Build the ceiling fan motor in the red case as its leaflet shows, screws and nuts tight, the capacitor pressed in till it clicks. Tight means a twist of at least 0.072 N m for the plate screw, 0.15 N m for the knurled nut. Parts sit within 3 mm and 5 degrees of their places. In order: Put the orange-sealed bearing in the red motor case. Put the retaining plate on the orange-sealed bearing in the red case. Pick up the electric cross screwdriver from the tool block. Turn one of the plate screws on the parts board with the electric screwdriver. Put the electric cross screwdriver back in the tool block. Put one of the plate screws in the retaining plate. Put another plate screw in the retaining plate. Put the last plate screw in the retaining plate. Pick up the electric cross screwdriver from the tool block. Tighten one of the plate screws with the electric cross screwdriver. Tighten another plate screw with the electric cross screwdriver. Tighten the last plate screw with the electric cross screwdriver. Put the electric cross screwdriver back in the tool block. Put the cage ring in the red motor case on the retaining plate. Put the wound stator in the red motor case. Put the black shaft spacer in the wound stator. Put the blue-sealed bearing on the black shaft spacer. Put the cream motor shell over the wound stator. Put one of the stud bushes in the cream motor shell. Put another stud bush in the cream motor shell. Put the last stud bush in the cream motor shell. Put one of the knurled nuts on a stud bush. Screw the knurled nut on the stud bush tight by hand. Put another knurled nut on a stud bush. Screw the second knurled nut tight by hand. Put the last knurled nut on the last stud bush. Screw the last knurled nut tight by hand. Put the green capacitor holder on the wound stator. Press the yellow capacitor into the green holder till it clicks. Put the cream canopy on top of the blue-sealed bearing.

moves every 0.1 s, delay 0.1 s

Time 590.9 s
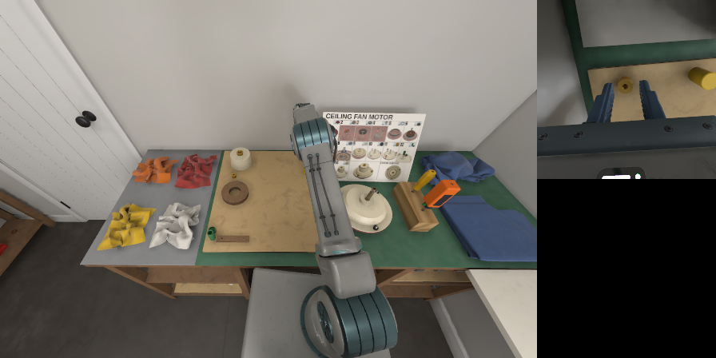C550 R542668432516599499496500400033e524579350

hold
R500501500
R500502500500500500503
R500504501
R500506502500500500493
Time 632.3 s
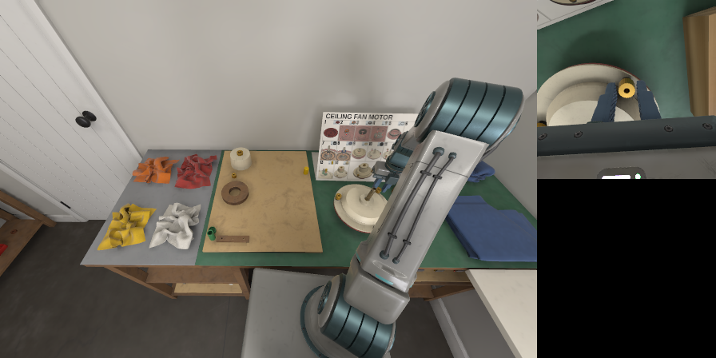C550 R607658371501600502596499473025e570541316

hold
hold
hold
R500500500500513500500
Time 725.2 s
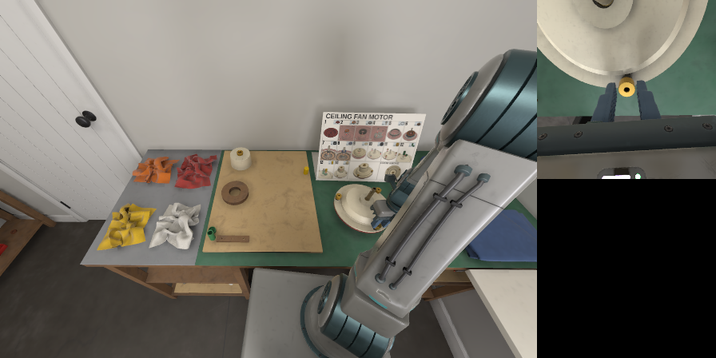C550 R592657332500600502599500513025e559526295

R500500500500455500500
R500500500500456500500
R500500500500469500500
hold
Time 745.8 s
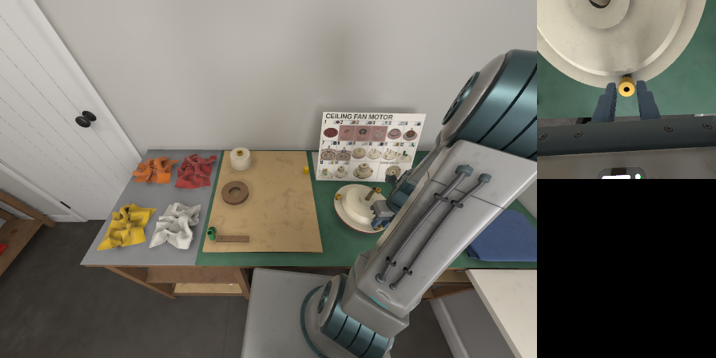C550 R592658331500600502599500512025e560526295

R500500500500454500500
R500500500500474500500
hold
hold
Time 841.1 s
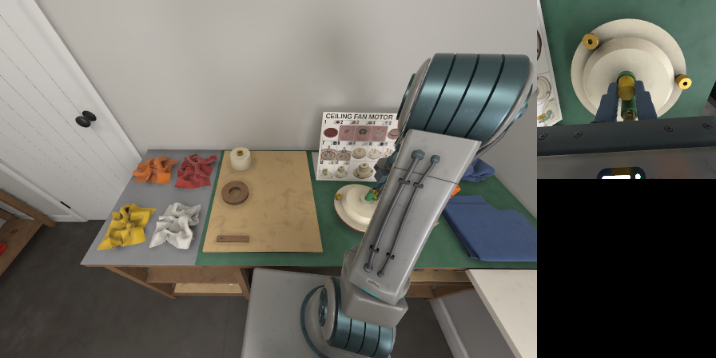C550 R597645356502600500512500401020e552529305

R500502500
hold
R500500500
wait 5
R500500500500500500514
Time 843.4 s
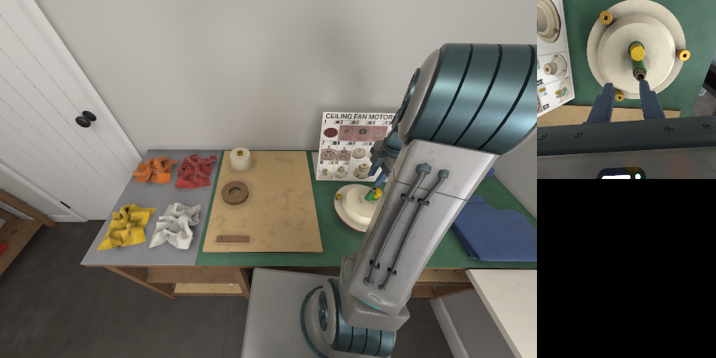C550 R586629361502600500512500401032e546525297

R457503519500499501500
R457504519500497501500
R456505520500496500505
R456505520500495500500
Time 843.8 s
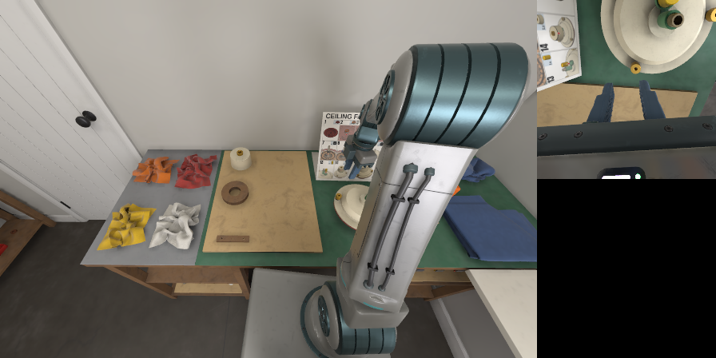C550 R568631369502600500514499401032e540525299

R458504520500494500500
R459504521500493500500
R458505521500493500500
R457504522500493501500
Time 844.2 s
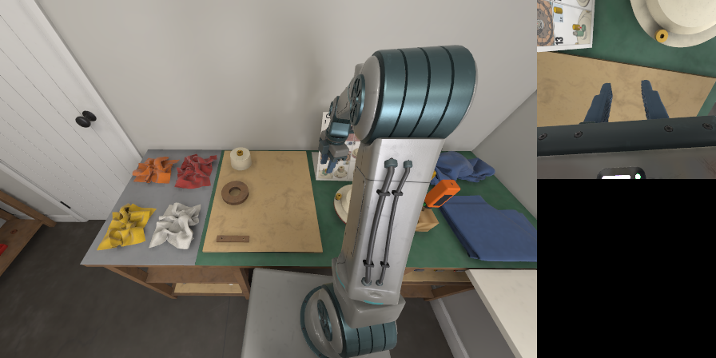C550 R550633378502600500523499403037e535527304

R458502522501494501500
R458502521501494500500
R457503520500493500505
R455505520500493500500
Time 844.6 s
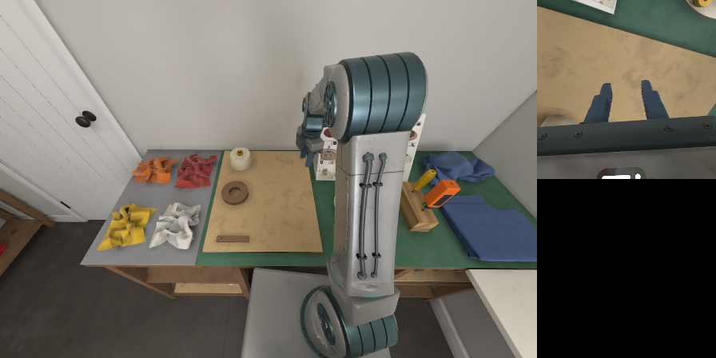C550 R531634388502600500532499405037e529531310

R455506520500494500500
R457506521500494500500
R460506522500493501500
R461507524501493501500
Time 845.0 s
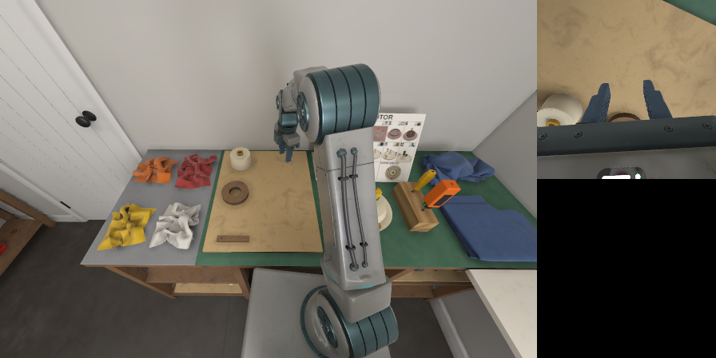C550 R513636397502600500541499409042e521537317

R459506524501493500500
R459505524500493500500
R460505524500493500505
R463506524501494500500
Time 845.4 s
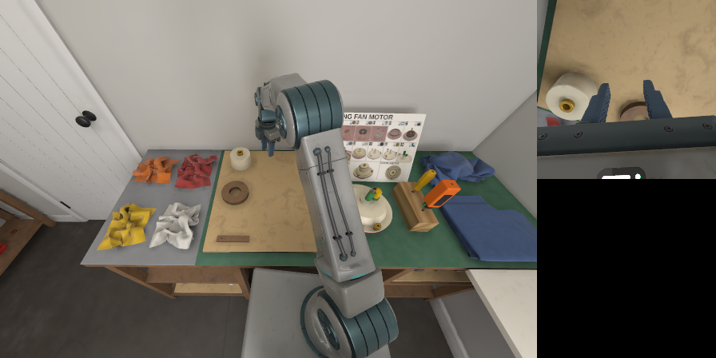C550 R495639407502600500551499414042e514546325

R462508524501494500496
R461508523500495501500
R460508523500497501500
R460508523500498500500
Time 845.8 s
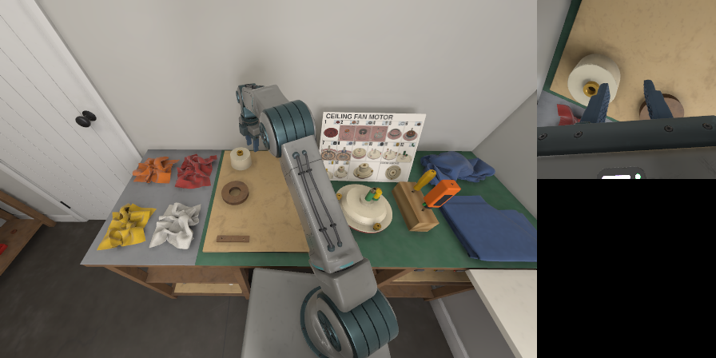C550 R479642417502600500557499418043e506560334

R462510523
R474519518
R486526510
R495523503
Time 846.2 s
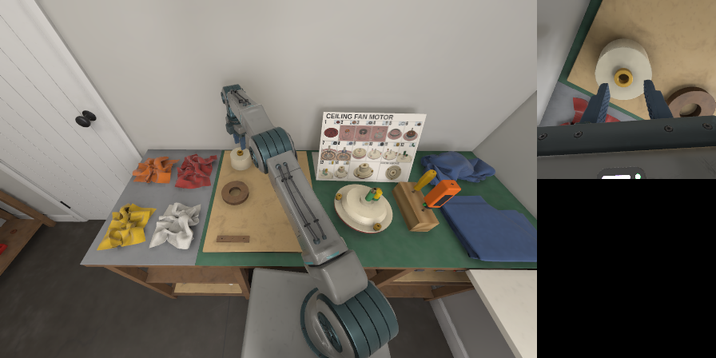C550 R465648425502600500558499419043e499582343

R499515500
R501507499
hold
hold
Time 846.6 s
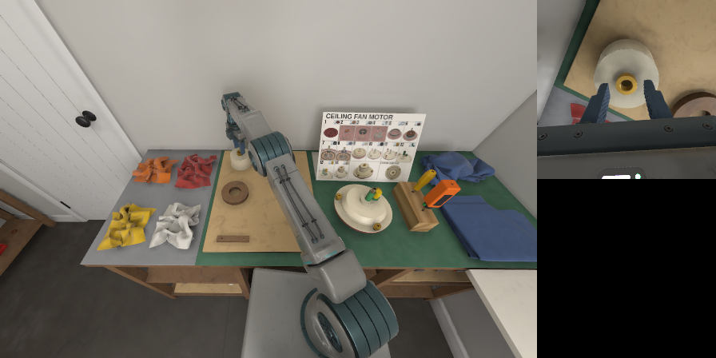C550 R465654425502600500558499419043e498586344

R500501500
R500502500500500500496
R499505500
R499506500500500500497
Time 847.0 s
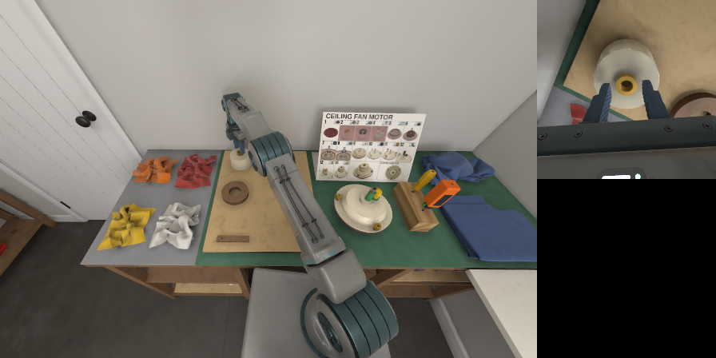C550 R464655425502600500558499419039e498586344

R499508500
R499507499
R499505499
R500502500
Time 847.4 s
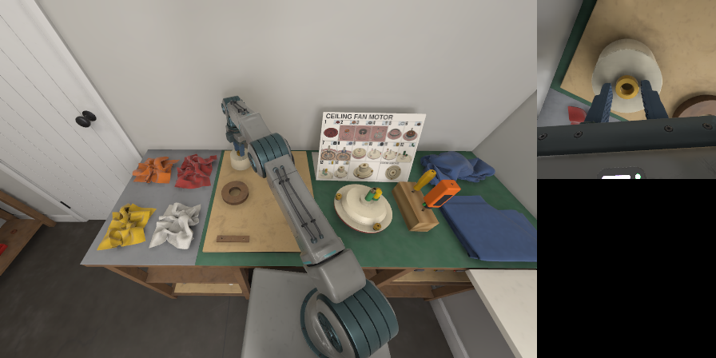C550 R464658425502600500558499419036e498587344

R501501500
hold
hold
R500500500500500500463
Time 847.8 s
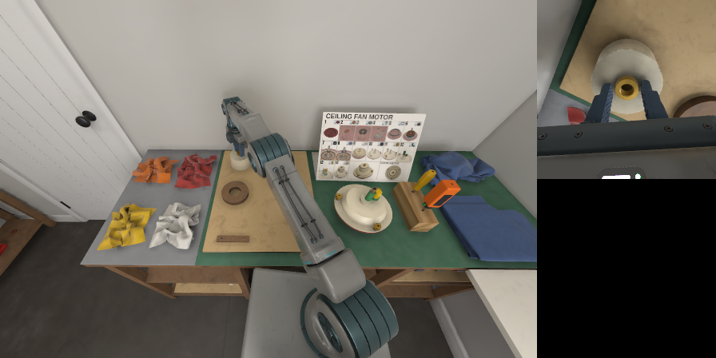C550 R464658425502600500558499419036e498587344

hold
hold
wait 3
R500496499
R500490498
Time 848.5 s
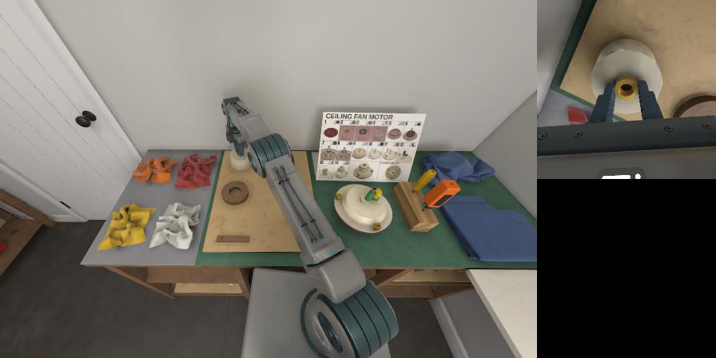C550 R464658425502600500558499419029e498587344

R501480497
R503472496
R509466493
R516466489
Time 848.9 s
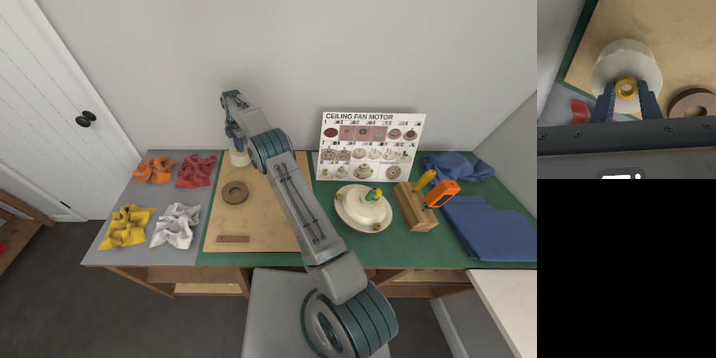C550 R465649424502600501558499419029e498582343

R525473485
R531481482
R534485481500500500500
R534485481
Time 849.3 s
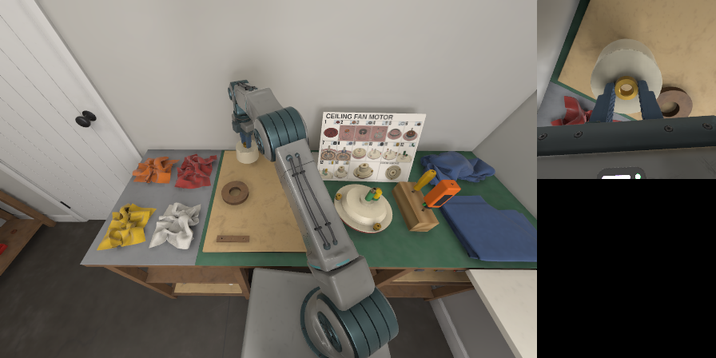C550 R476639417502600501558500419029e503565336

R534484482
R534484482
R533485482
R532486482
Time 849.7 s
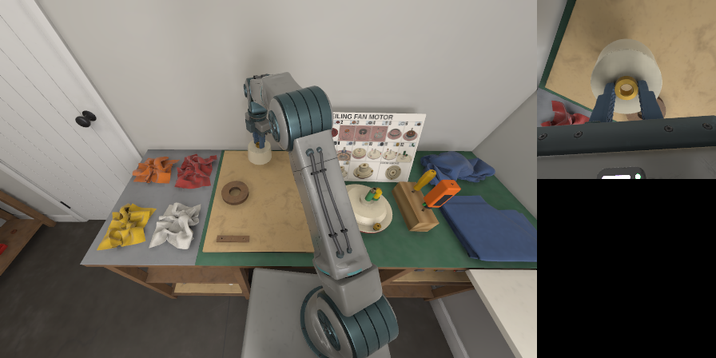C550 R490633409502600501558500419029e511550328

R532486481
R534484480
R535484480
R536486481
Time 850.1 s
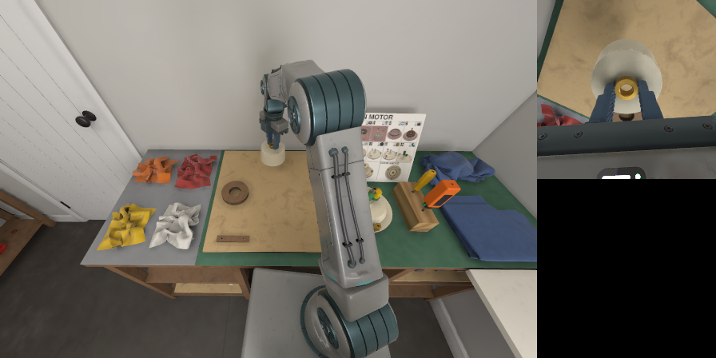C550 R504626401502600501558500419029e518540320

R536487482
R535486482
R534486482
R534488481
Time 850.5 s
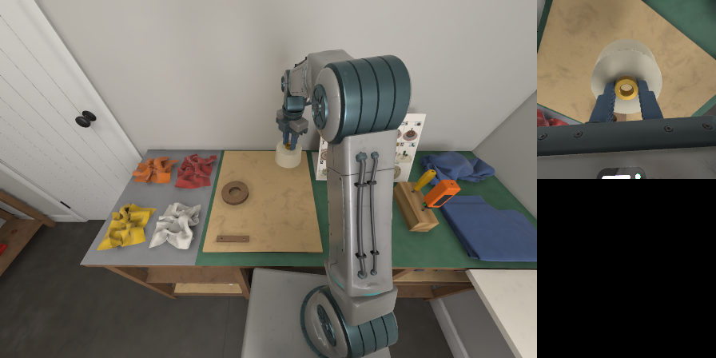C550 R519621393502600501558500419029e525532311

R536491481
R537493481
R537495481
R537497481
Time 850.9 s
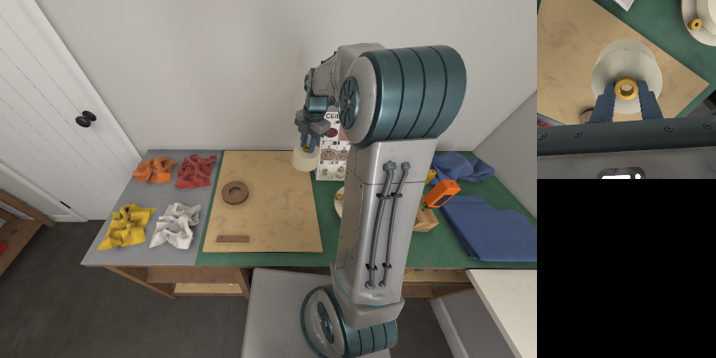C550 R534617385502600501558500419029e531527303

R538499482
R538500482
R536499480
R536497477
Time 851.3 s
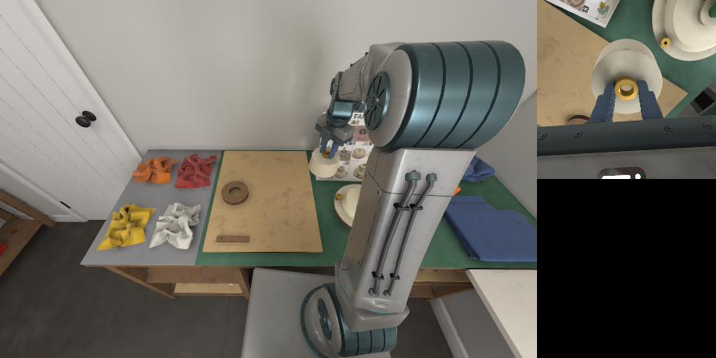C550 R550617377502600501558500419029e536524297

R537497478
R537497481
R537498482
R536498480
